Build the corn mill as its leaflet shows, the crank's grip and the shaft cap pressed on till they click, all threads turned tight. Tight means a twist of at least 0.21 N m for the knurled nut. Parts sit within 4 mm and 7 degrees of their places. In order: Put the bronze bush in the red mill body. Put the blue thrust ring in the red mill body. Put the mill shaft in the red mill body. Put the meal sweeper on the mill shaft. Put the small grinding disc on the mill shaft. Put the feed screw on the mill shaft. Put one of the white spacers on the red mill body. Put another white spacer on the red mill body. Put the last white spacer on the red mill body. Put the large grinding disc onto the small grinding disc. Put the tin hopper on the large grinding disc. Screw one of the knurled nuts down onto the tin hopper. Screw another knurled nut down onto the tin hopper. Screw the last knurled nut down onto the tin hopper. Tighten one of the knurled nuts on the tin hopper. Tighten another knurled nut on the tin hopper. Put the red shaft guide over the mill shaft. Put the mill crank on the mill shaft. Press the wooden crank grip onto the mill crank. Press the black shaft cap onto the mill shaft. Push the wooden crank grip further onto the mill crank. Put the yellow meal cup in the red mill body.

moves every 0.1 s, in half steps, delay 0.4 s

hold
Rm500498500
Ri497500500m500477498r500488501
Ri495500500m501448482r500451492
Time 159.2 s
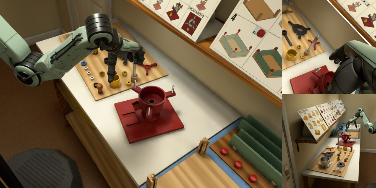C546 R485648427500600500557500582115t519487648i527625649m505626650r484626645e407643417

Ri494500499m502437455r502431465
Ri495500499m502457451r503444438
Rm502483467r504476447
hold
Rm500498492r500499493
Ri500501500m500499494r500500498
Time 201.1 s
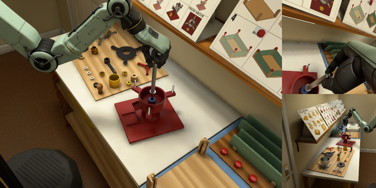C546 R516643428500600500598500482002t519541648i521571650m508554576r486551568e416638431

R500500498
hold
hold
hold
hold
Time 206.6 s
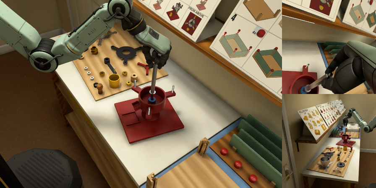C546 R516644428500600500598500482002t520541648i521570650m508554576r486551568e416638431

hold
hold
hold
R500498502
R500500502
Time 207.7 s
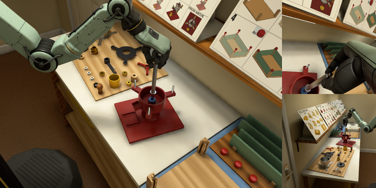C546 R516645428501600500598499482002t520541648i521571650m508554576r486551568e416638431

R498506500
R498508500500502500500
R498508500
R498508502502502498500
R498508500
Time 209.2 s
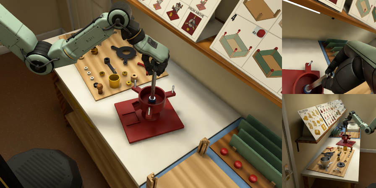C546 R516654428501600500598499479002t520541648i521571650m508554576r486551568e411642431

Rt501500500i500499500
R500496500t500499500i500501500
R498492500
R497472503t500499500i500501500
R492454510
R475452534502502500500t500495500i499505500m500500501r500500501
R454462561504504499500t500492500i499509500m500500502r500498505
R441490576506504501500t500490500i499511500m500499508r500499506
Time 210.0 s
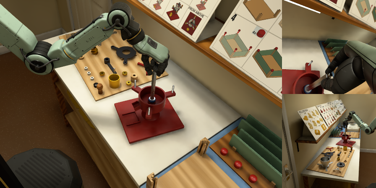C546 R516652428501600500598499479005t520539649i521572650m508554576r486551568e412641431

R436516583506506501500t500491500i499509500m500499506r500499506
R436532583506506501500m500497506r500499506
R438534581506504501500m500498505r500498505
R438534581506504501500r500499504
R438534583506506501500
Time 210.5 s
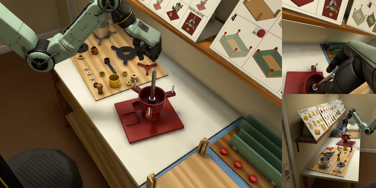C546 R505644442503600504597498476019t520529649i520583650m508553581r487550573e406644438

R438534583506506501500m500501502
R438532583508504500500
R438532581508504498500
R438532581506504499500m499501501
R438532581506504501500
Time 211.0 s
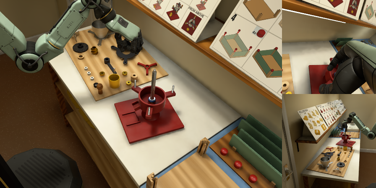C546 R488653466504599509596498471024t520525649i520587650m508550587r487548580e390652445

R438532583506504501500m500501501
R438534583506506499500
R438534581508506498500
R438532581508504498500
R438532581506504501500
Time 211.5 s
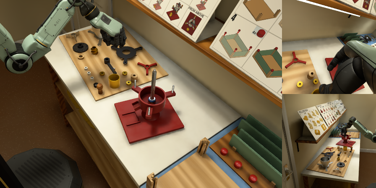C546 R469663492507599515594499466025t520525649i520587650m508552589r487548580e376656448

R438532583506504501500
R438532583508504498500
R438532581508504498500
R438532581506504499500
R438532581506504499500
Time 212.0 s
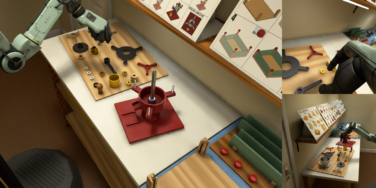C546 R453671512510598520592499461025t520525649i520587650m508552589r487548580e368657451

R438532581506504499500
R438532583506506499500
R438532583508506498500
R438532581508504500500
R437532579506504501500
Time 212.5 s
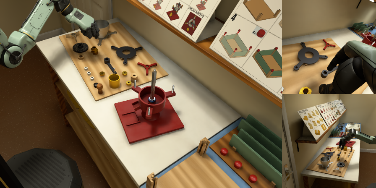C546 R435681536513596524590499456025t520525649i520587650m508552589r487548580e364655458

R438530581506504499500
R438530583506504499500
R438532581506504499500
R441532576506504499500
R454526561506502499500
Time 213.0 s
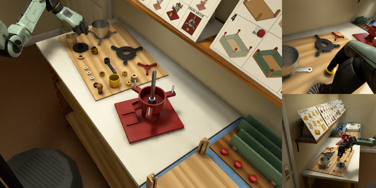C546 R416690561517594529587499451025t520525649i520587650m508552589r487548580e361651472

R468520542504502499500
R484510520
hold
R500500498
hold
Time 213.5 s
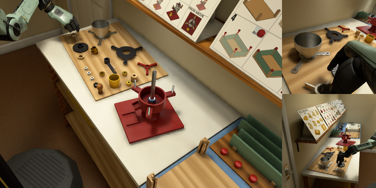C546 R402698580521592533585499447025t520525649i520587650m508552589r487548580e357643488

R500504500
R502520500
R502538500
R502544500
R500538500
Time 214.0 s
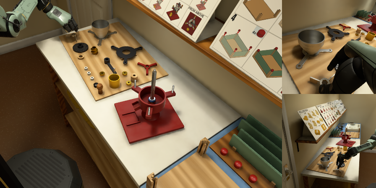C546 R402699581521592533585500447025t520525649i520587650m508552589r487548580e356642489

R500522498
hold
hold
R500500500
hold
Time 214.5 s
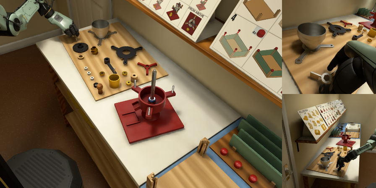C546 R402709581521592533585500447025t520525649i520587650m508552589r487548580e357641490

Rt500502500i500498500
Rt500505500i500495500
Rt500505500i500495500
Rt500504500i501495500
Rt500504500i501495500
Rt500504500i501495500
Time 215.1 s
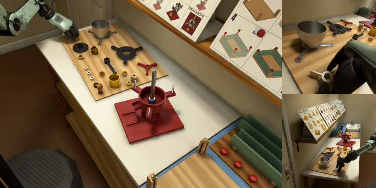C546 R402709581521592533585500448022t520528649i520585650m508552589r487548580e357642490

Rt500504500i500495500
Rt500502499i500497499
Rt500507498i501492498m500500498r500500498
Rt501513496i502487496m500499496r500500496
R502496498t501515496i502485496
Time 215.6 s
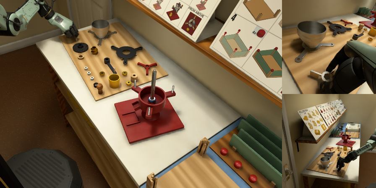C546 R402709580521592533585500448013t520533648i521578650m508552589r487548579e357642490

R508482488m500500496r500500496
R519468475m500500496r500500497
R535460454500502500500m500500496r500500497
R549462434m500500496r500501497
R557464424500502500500
R559464422m500500496r500501497
R559464422500504498500
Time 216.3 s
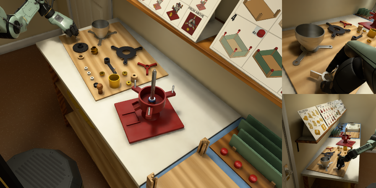C546 R405704577520592533585500447012t520534648i521577650m508552583r487549573e358646483

R559464422m500501497r500501497
R557464422
R557462422500504498500
R559462422
R559464422
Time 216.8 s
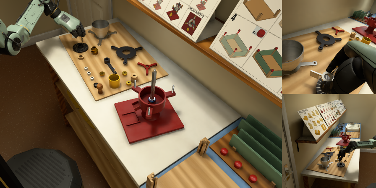C546 R422692553521592533584500445012t520534648i521577650m508552577r487550569e361654465

R559464422500504500500
R559464422
R557464422
R557464422500504498500
R559462422
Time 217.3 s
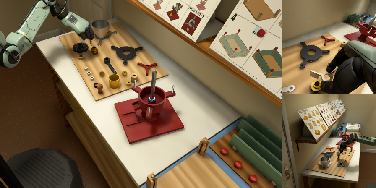C546 R437683533521592533583501444012t520534648i521577650m508553576r487551568e363657452

R559462422498504498500
R557464422
R557464422
R557462422500504498500
R559462422
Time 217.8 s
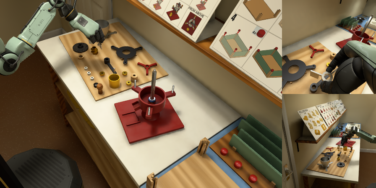C546 R455671509522592532581501442012t520534648i521577650m508553576r487551568e365658446

R559464422
R557462424500504498500
R557462424
R557464422498504500500
R559462422
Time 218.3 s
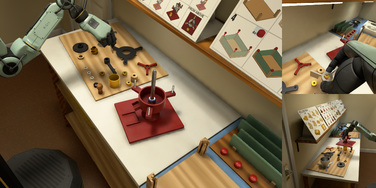C546 R470662489523592532580501441012t520534648i521577650m508553576r487551568e371657444

R559462422500504498500
R557462420
R557462420
R557462422498504498500
R557462422
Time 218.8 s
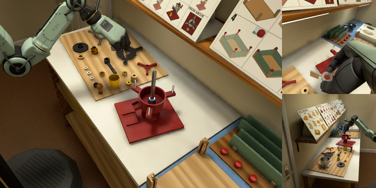C546 R488651465524592531579501438012t520534648i521577650m508553576r487551568e384654442

R557464422
R559468422500504500500
R557488422
R552512427
R533532454500502498500
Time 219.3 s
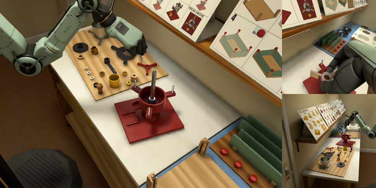C546 R502641445524592530578500437012t520534648i521577650m508553576r487551568e401648436

R513540483
R500530498
hold
R498502502
hold
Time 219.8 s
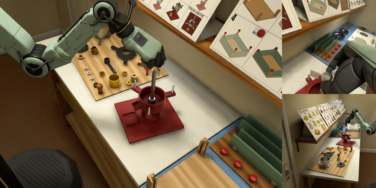C546 R515643427524592530577501436012t520534648i521577650m508553576r487551568e406644430

hold
hold
R498506502500500498500
R500514502
R500516502
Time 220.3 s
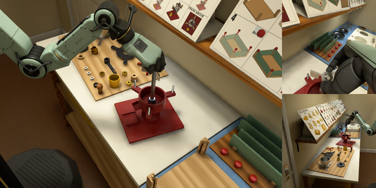C546 R515646427525592530576500435012t520534648i521577650m508553576r487551568e405645430

R502514502
R500514502500502498500
R498518500
R498530500500500500500
R500546500
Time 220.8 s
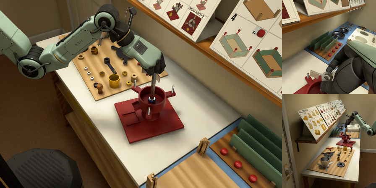C546 R515649428526592530576500435012t520534648i521577650m508553576r487551568e403646430

R500564500
R500576500
R498582500
R498582500
R498580500
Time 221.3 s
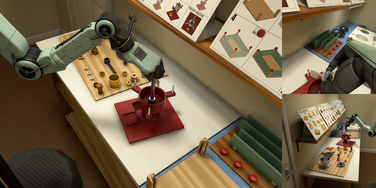C546 R515660428526592530576499435012t520534648i521577650m508553576r487551568e398649431

R498574498
R500554498
R500534500
R498516500
hold
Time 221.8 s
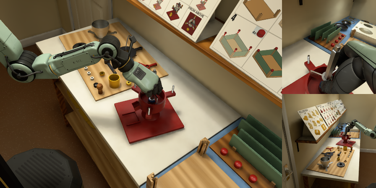C546 R515681428526592530576500435012t520534648i521577650m508553576r487551568e391652431

hold
hold
Rt501511498i501489497m500501500r500501500
R500498500t500504499i500496499
Rt500499500i500501500m500499500r500499500
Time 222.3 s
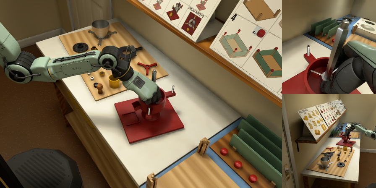C546 R515687428527592530576499435012t520534648i521577650m508553576r487551568e390653431

R500494500m500499500r500499500
R497476495i500501500
R487456486t500499500
R468438476t500497500i500503500m500500501r500500501
R450430478t500493500i499507500m500499506r500499506
R442438515m500499508r500499506
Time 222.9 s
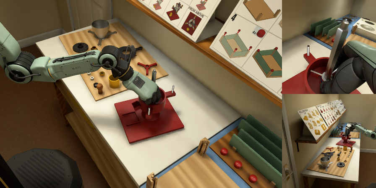C546 R515685427527592529576499435015t520532648i520579650m508553576r487550568e390653431

R441454560t500497500m500499508r500499507
R444464584m499501507r500499506
R447472589m500500503r500499505
R448474591m500501503
R447472589
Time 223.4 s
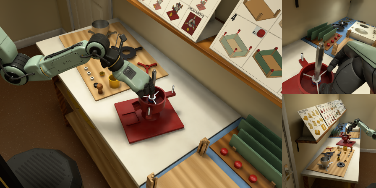C546 R502668430527592529576499435024t519526648i519586650m508551584r487549574e383655432

R447472589
R448470591
R448474593
R446478591
R444482590
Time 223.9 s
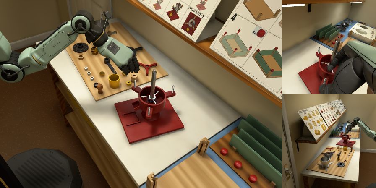C546 R489661451527592529575498434025t519526648i519587650m508552589r487548579e376657438

R444488590
R442494592501498504500
R440500593
R440506591
R439510589
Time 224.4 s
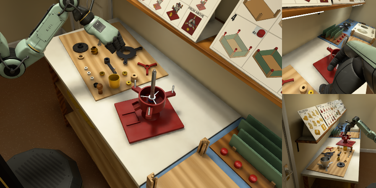C546 R472654479528592529575498434025t519526648i519587650m508552589r487548579e373657444

R439516587
R439522587
R438530585
R438534583
R438536581
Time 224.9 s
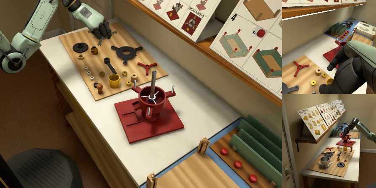C546 R457655501527592529575499434025t519526648i519587650m508552589r487548579e369656451

R439538579
R439538579
R439538579
R439540577
R441544576
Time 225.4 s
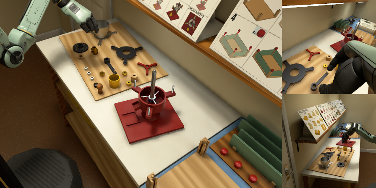C546 R438665526527592529575499434025t519526648i519587650m508552589r487548579e365655458

R447554569
R453568557
R466584542
R479592527
R488578513
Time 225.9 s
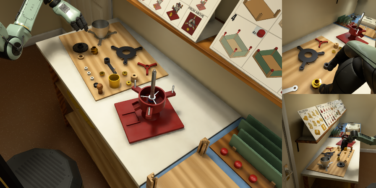C546 R423676546527592529576499435025t519526648i519587650m508552589r487548579e362653468

R497556503
R500528500
R500508500500500502500
hold
hold
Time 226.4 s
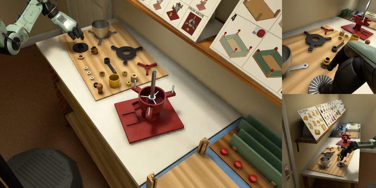C546 R416699554526592529576499435025t519526648i519587650m508552589r487548579e360652470

R500522500
R500542500
R502544500
R500538500502498500500
R500522498
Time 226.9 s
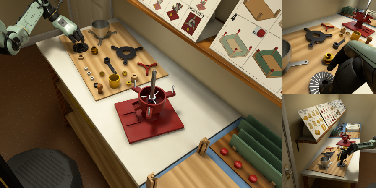C546 R416702554525592529576500435025t519526648i519587650m508552589r487548579e360652470

R500506498
hold
hold
Rt500503500i500496500
Rt500504500i501494500
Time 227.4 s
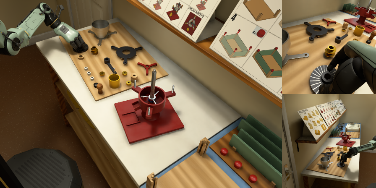C546 R416710554526592530576500435024t519526648i520587650m508552589r487548579e360652470

Rt500504500
Rt500503500i501494500
Rt499503500i500495500
Rt500503500i500497500
Rt500504500i500500499
Rt500504500
